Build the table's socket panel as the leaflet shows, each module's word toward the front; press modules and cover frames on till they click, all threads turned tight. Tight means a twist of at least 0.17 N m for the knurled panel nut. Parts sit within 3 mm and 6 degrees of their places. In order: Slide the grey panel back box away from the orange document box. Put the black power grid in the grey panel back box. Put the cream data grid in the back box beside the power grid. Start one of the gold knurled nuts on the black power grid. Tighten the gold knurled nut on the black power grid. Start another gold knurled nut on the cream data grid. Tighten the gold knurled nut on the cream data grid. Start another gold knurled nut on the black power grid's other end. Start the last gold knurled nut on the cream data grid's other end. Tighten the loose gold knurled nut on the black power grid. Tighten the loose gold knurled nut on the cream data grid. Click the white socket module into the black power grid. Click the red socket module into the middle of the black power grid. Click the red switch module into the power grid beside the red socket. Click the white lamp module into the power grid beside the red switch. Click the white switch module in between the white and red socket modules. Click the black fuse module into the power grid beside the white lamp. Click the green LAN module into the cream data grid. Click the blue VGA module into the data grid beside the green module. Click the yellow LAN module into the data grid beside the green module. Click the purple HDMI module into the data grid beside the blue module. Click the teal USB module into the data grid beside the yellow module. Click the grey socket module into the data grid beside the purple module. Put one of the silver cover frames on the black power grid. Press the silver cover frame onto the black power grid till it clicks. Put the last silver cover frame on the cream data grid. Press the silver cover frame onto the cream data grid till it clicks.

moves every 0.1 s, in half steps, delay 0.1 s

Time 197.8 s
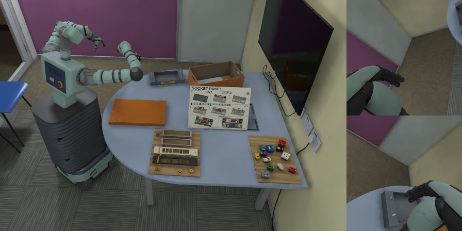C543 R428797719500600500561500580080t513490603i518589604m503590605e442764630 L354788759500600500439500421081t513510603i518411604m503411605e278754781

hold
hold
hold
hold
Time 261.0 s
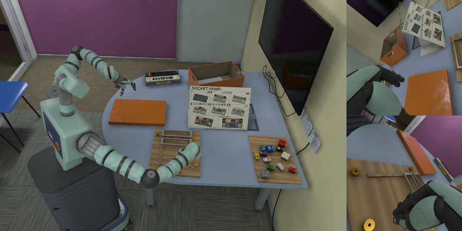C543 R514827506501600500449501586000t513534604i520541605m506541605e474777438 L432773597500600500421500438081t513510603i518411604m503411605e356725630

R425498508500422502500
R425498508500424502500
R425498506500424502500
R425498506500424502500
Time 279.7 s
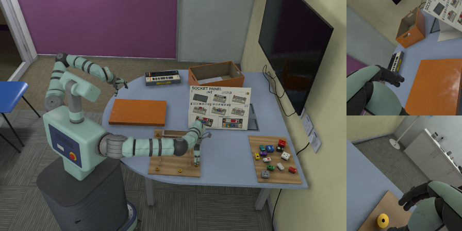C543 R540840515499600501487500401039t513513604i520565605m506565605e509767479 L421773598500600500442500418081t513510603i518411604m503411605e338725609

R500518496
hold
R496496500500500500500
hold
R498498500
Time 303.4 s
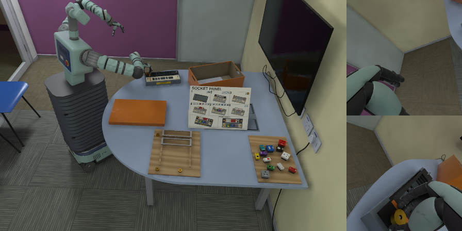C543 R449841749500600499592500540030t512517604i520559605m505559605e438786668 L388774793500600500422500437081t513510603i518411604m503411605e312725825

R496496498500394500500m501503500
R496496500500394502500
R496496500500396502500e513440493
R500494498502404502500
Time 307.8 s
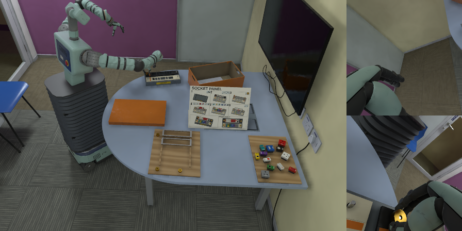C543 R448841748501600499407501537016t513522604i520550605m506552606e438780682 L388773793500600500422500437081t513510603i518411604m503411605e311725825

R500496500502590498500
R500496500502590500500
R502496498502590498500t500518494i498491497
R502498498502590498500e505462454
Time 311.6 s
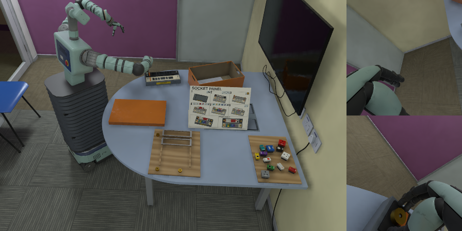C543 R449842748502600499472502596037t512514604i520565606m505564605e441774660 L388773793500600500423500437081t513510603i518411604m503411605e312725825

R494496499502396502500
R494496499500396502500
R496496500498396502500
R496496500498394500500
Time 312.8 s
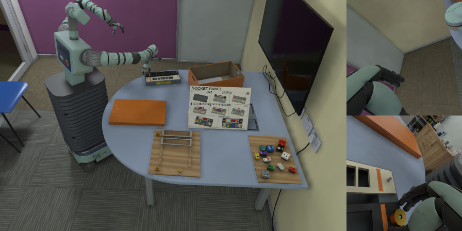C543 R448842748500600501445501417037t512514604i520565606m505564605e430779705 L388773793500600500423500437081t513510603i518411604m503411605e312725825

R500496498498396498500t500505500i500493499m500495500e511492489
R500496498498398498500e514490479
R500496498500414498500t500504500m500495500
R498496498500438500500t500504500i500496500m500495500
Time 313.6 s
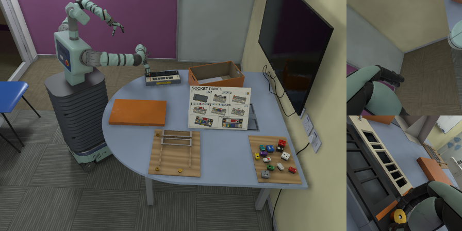C543 R449842748500600500539500408021t512520605i520555605m505554605e433778699 L388773793500600500423500437081t513510603i518411604m503411605e312725825

R498496498500520498500i500496500m499500500
R498496498500536500500i499496501m500501500
R496498500500558502500i499496501
R496498498500578500500t501505499i499500499m500498499
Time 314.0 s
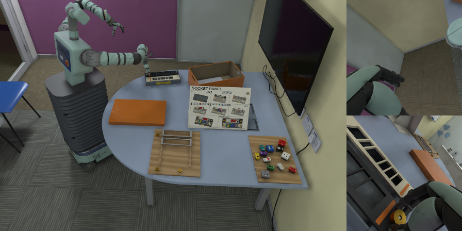C543 R449842748500600500512500401021t512519605i520551606m505553606e432776703 L388773793500600500423500437081t513510603i518411604m503411605e312725825

R496496498502588500500t501512498i499496498m500494498
R496494500502590500500t502518495i499493496m500491496
R496494498500590500500t502519495i499491497m499490496
R496494498502588500500i498490497m499489496
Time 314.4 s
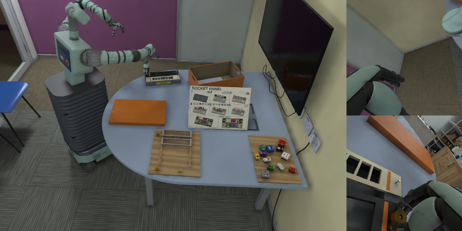C543 R448842748501600500454500411017t513522604i520551605m506553605e430775707 L388774793500600500422500437081t513510603i518411604m503411605e312725825

R496496498502588500500i498491497
R496496498500590500500t501516495i498492497m500490496e511522467
R496496498500588500500t501515496e518536448
R496496498502588500500t501512497i499494498m500492497
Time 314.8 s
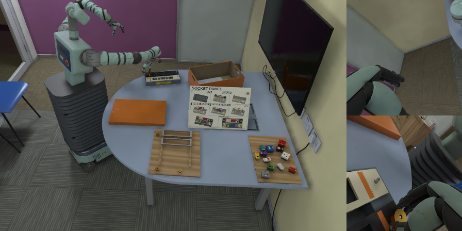C543 R448842748501600500408501460016t513522604i520551605m505552605e432777702 L388773793500600500422500437081t513510603i518411604m503411605e311725825

R498496500502590500500t501514496i499494498
R498496500502590500500t501516495i499493497m500491496
R498496498502590500500t501518495i498492497m499490496
R498496498502588500500t502518494i498491497m499489495
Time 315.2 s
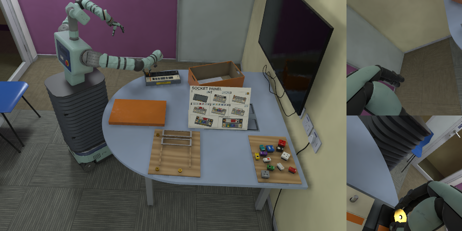C543 R448842748501600500404501528017t512522604i521550605m506552606e438781685 L388773793500600500422500437081t513510603i518411604m503411605e311725825

R500496500502588500500i498492497
R500496500502590500500
R498496498502590500500
R498496498502590498500
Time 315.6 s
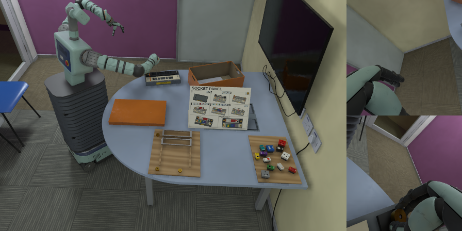C543 R448842749500600499443501582016t513523604i520551605m505552605e440781666 L388773793500600500422500437081t513510603i518411604m503411605e311725825

R500496498500590498500
R498496498500588500500
R496496498502588500500
R496496498502588498500
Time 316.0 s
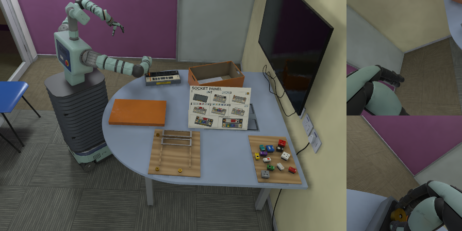C543 R448842749500600499508501600016t513523604i521552605m505552605e440775657 L388773793500600500423500437081t513510603i518411604m503411605e312725825

R498496498500588498500
R498496498500590498500
R498496498500590498500
R500496498500590498500
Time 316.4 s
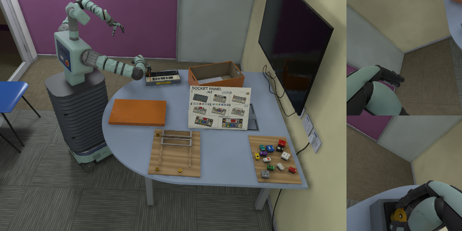C543 R449842749499600500575501566016t513523604i521552605m505552605e439783659 L388773793500600500423500437081t513510603i518411604m503411605e312725825

R498496498500590496500
R498496498498590496500
R498496498498574498500
R498494498498554498500
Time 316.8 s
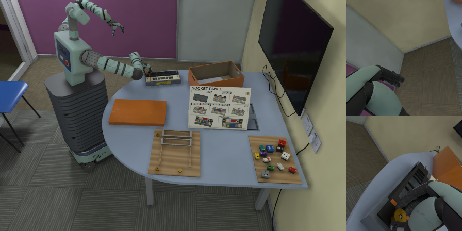C543 R449842748500600501599500513016t512523604i521551605m505552605e437789669 L388774793500600500423500437081t513510603i518411604m503411605e312725825

R498494498498532498500t502515496m500490496
Rt503517495i498491497m500489495
R498494498498502500500
Rt504518495
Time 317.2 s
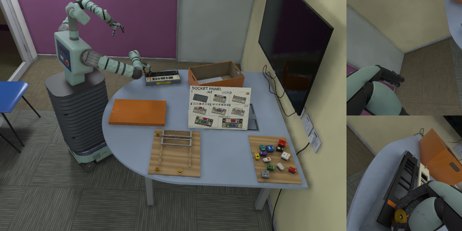C543 R449842749500600501600500493016t510523604i521550605m505552605e435792675 L388774793500600500423500437081t513510603i518411604m503411605e312725825

hold
Rt504515496i498493498m500490496
Rt502506498i499497499m500496498
Rt500499500i500501500m499500500
R498496498t500499500m500501500
Rt500499500i500502500m500502500
Rt500498500i500502500m500502500
Rt500496500i500505500m500505500
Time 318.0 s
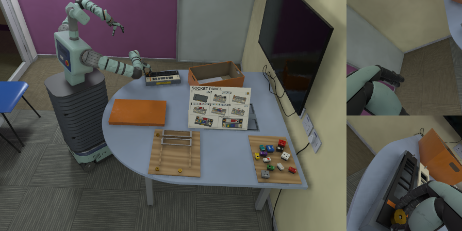C543 R449842748500600500600500494021t510520604i521553605m505554606e435792675 L388773793500600500422500437081t513510603i518411604m503411605e312725825

Rt501494500i499509500m500508500
Rt502497500
Rm500504499
R498496498500498500500t502501500
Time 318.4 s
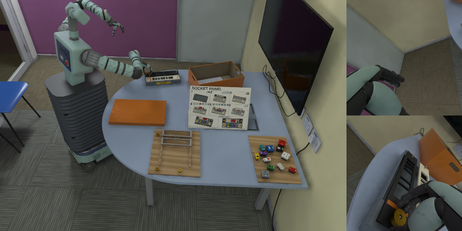C543 R449842748500600500600500494032t511516604i520561605m505561606e435792675 L388774793500600500423500437081t513510603i518411604m503411605e312725825

R496496500500482500500
R496496502500460500500
R498498500500434500500
R498496500500412500500e515468437
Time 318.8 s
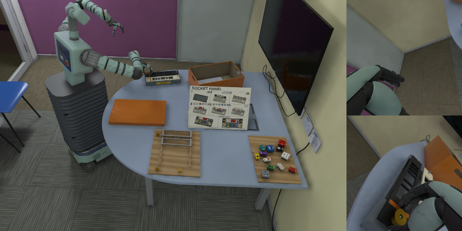C543 R448842749500600500599500515033t513517604i520562605m505562605e436790669 L388774793500600500422500437081t513510603i518411604m503411605e312725825

R498494500500418500500
R498494500502436500500t500501500i500498500m500499500
R498498500502462500500t500504500i500495500m500496500
Ri500495500
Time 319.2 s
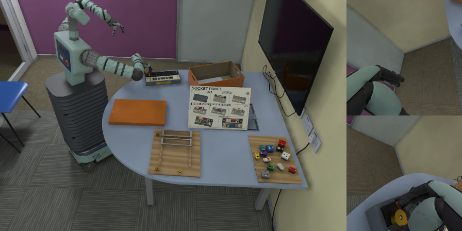C543 R448842749501600500577499564032t513517604i520561605m505562605e438785660 L388773793500600500422500437081t513510603i518411604m503411605e312725825

R498496498t500504500i500495500m500496500
Rt500503500i500495500m500496500
Rt500503500i500495500m500496500
Rt500498500i500495500m500496500
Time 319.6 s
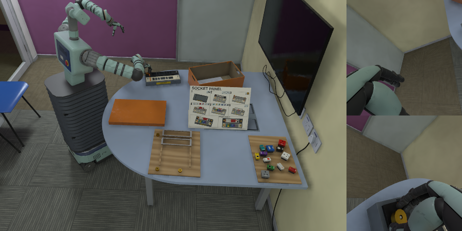C543 R448842749501600500575499566022t513521604i520555605m505557605e438784660 L388773793500600500423500437081t513510603i518411604m503411605e312725825

Rt500498500i500494500m500496500
Rt500504499i499497499m500499499
Rt502520495i498491497m500493497
Rt503532487i497485493m499487493
Rt504535483i497482492m499484492
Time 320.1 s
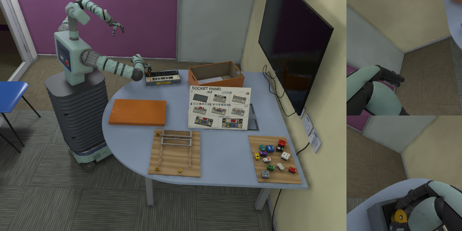C543 R448842749500600500575500566017t513523604i520552605m505554605e438784660 L388774793500600500423500437081t513510603i518411604m503411605e312725825

Rt504529487i497485493m499486493
R500496500500508500500t504526490i497486495m500487495
R502496500500520500500t505529488i497484494m500485494
R502496498500534500500t506532485i497483493m500483493
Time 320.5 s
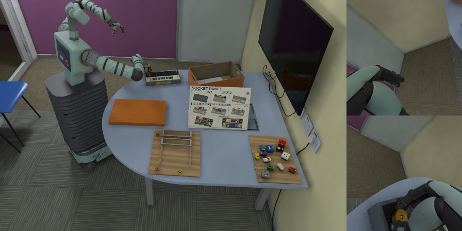C543 R448842749500600500580500561015t511524604i521550605m504553604e438785661 L388773793500600500423500437081t513510603i518411604m503411605e312725825

R500496498500546500500t506535483i496483492m500483492
R500496500500550498500e494516540
R500496498500552498500t508534483i495483492
R500496498500552500500
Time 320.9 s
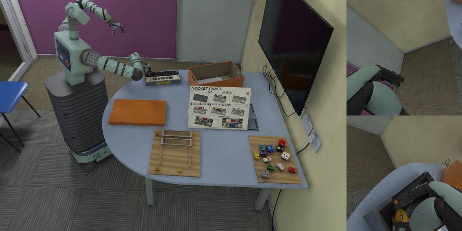C543 R448842749501600500594499533013t508524604i522549605m503553605e437788666 L388773793500600500423500437081t513510603i518411604m503411605e312725825

R500496498500552500500
R500496498500544500500t512534483i492488494m500482491
R500496498500532500500
R500496496500518498500t514534483i493487493m502482490
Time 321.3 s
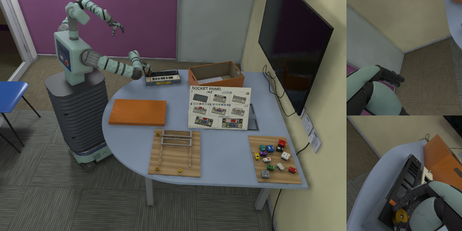C543 R448842749500600501600500497013t506525603i520549605m499553605e434792675 L388774794500600500423500437081t513510603i518411604m503411605e312725825

hold
hold
Rt501531483i500483493m505482491
R492494495500500502500t497515491i501485494m504486493
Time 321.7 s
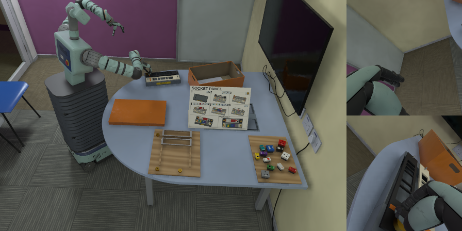C543 R450842749501600500600499494000t521544597i515546603m500548603e434793675 L389774793500600500422500437081t513510603i518411604m503411605e311725825

Rt496506497i502489496m504491496
Rt492487505i503500499m504503500
Rt491472508i504513501m504513502
R490496501t490471508i503515501m502514502
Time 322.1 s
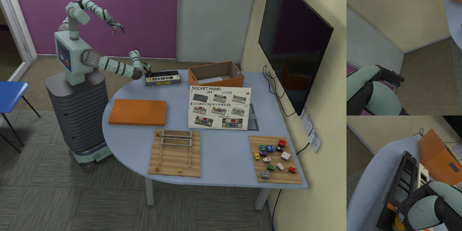C543 R450842748501600500600499493000t523544597i517548604m504550604e434793675 L389773793500600500422500437081t513510603i518411604m503411605e312725825

Rt489471507i502513501m502513501
Rt487471506i502506501m501506501
Rt486471503m500501500
Rt494489500
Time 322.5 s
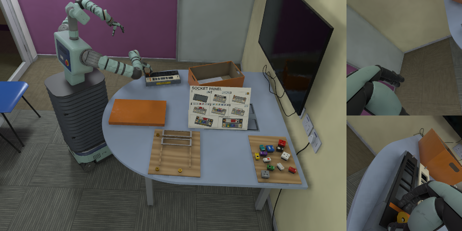C543 R448842749501600500600499494038t510512605i520562605m506563605e434793675 L388773793500600500422500437081t513510603i518411604m503411605e311725825

Rt501503500
Rt504508500
hold
Rt502504500
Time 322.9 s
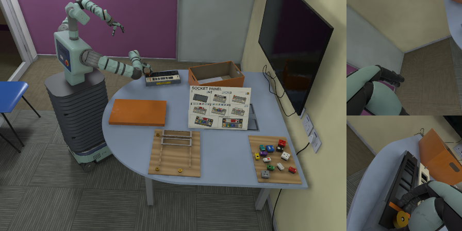C543 R449842749500600500600500494036t511514604i520562606m505562605e434793675 L388774793500600500422500437081t513510603i518411604m503411605e312725825

R499496494500484500500
R499496490500464500500e511484467
R501498492500442500500e515476451
R500498496500422500500e514472441
